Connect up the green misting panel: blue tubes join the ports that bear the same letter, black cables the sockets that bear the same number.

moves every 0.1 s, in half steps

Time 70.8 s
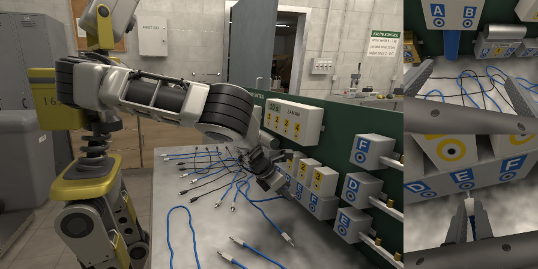C517 R572599399565575513521500402012e509518337 L519551505582556490488500401110e408539535

R515500505
R514500504
R514500504
R513500502
R508500502
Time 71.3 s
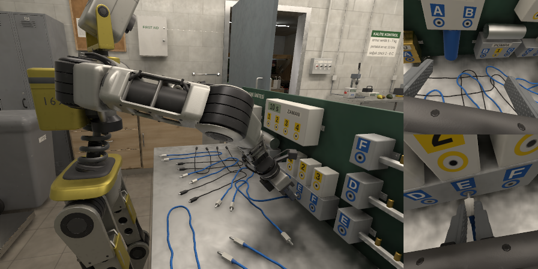C517 R575599400565574514521500402012e510519339 L519551505582556490488500401110e408539535

hold
hold
hold
hold
R513498502
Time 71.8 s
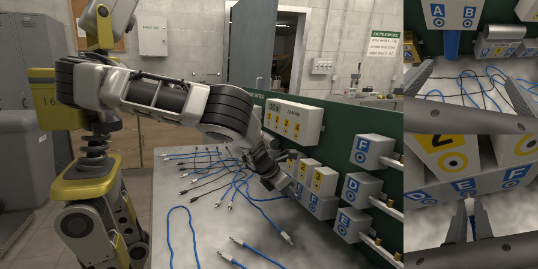C517 R575599400565575514521500402012e510519339 L519551505582556490488500401110e408539535

R523496503501500497500
R527494503501502495500
R526492501
R533488502502500492500
R538486502
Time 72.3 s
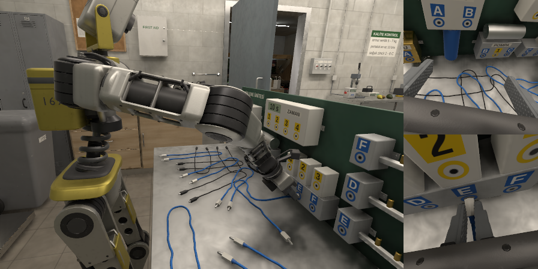C517 R577599400565574515521501402012e510519340 L518551505582556490488500401110e408539535

R545484502501502490500
R545482502
R547482501502502487500
R547482501502502487500e502496512
hold
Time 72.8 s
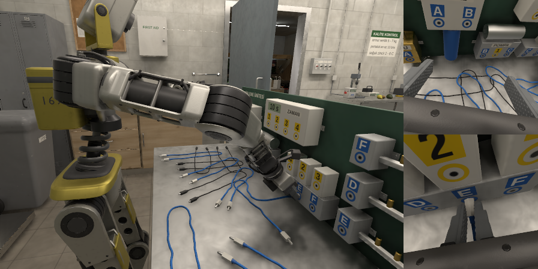C517 R577599400565574515521501402012e510519341 L518550505583556490488500401110e408538535

hold
R533486502502502492500
R521492500501500495500
R507498501501500497500
R496502500501500502500
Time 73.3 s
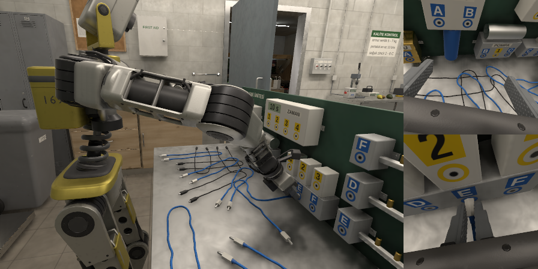C517 R577599400565574515521501402012e510519340 L519551505582556490488500401110e408538535

R494502501
hold
hold
R500500500500500500500
hold
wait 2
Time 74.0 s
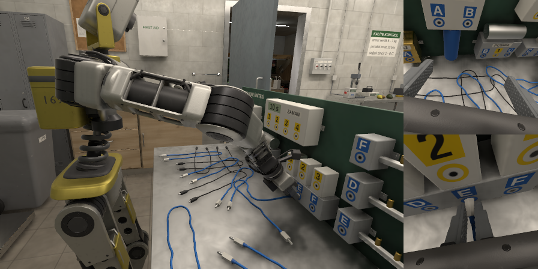C517 R577599400565574515521501402012e510519340 L519551505582556490488500401110e408538535

R495500499500500500510
R493502499498500501512
hold
R500498500500500500506
R496490498
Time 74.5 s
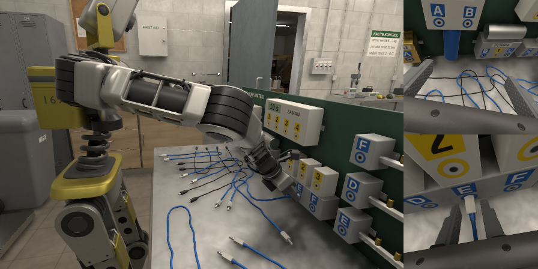C517 R577599400565574515521501402030e510519340 L519551505582556490488500401110e408538535

R488480495
R477472492500504500500
R471468489500510500503
R472472484502520499500
R477482476500532500500
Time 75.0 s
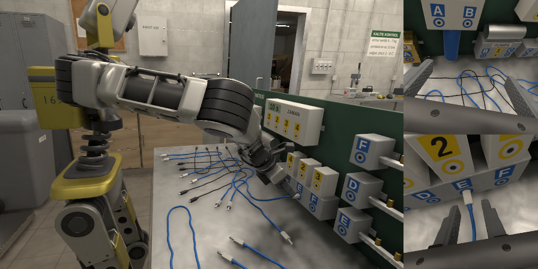C517 R571592397567574510513501401033e509516335 L519551505582556490488500401110e408538535

R483494470498546501500e505504518
R485502469500554500504e509504527
R487506468500558500500
R487508466498558501500
R486506467498558501500
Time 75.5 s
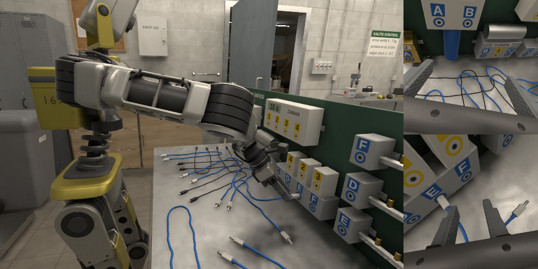C517 R567592389563574478466501406037e510518341 L519551505582556490488500401110e408538535

R483506466500558500504
R481506467500558500500
R482506469500558500500
R482506469498558501500
R481506471499558503504
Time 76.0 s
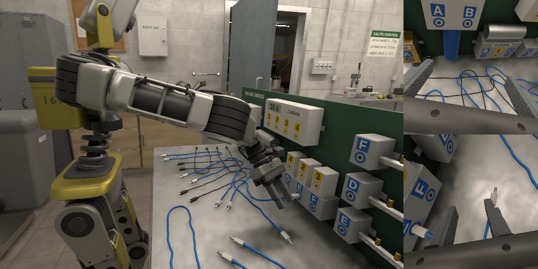C517 R562594380542574448422501437041e511524349 L519551505582556490488500401110e408538535

R482506473501554502500
R484504477500548500500
R487504482500536500500
R491502492500522500500
R495500496500510500500
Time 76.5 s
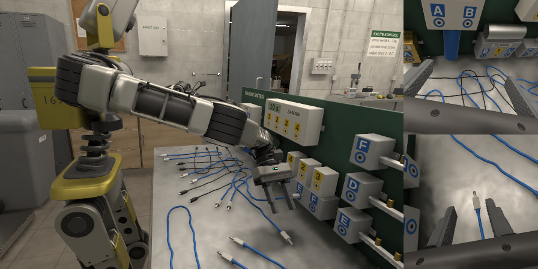C517 R559595375519575436404500471045e510527354 L519551505582556490488500401110e408538535

R499500498
hold
hold
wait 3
R503500501
hold
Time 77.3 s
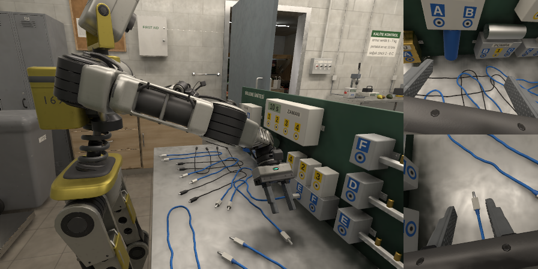C517 R559595375519575436404500472045e510527355 L519551505582556490488500401110e408538535

hold
hold
R500514496500500500495
R500530488500500500484
R500548479497500499500
R502556476499500498497
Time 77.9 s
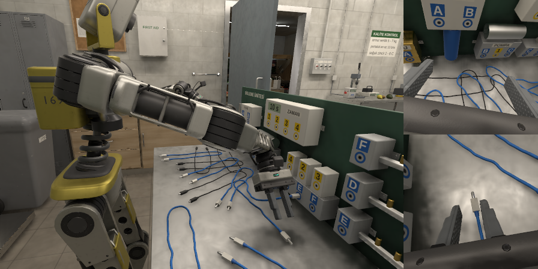C517 R559601372519574436404500472029e509530355 L519551505582556490488500401110e408538535

R502554478
R502542483
R501530490
R501518495
R502508499
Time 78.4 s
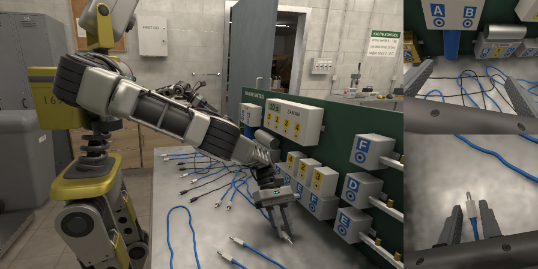C517 R559611368519574436404500472026e508535356 L519551505582556490488500401110e408538535

hold
hold
R500500500500500500474
hold
hold
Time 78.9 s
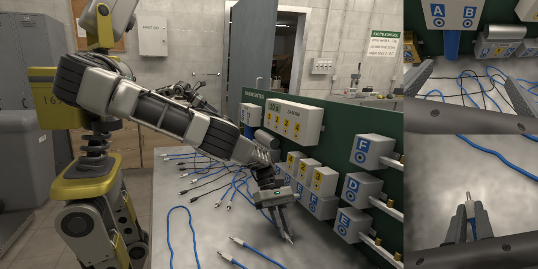C517 R559611369519574436404500472013e508536356 L519551505582556490488500401110e408538535

hold
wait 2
R499490503
R498480504
R499468505500496500500
R500460504498492501500
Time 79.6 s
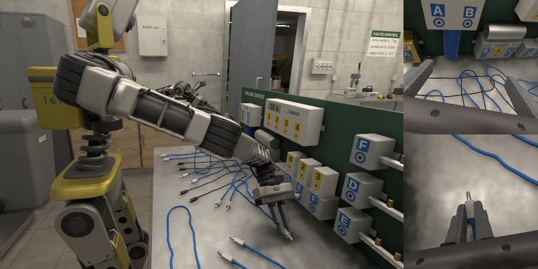C517 R559607369520574436404500471012e508533354 L519551505582556490488500401110e408538535

R505460501500482500500e509466472
R510466494500470500500
R514478485500456500500
R518488478500448500500
R518492476500444500500
